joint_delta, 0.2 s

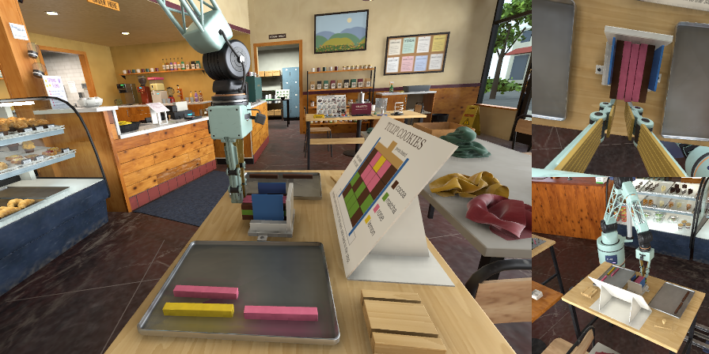R joints -24 33 108 0 40 57, 691 290 87, 0 0 -100, -56 -83 0, 21. Torso joints 58. Base. Camera 489 -356 367, 38 86 -33, 90 -42 -5

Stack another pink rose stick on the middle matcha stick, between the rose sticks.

R501500499498497500500 B500500500
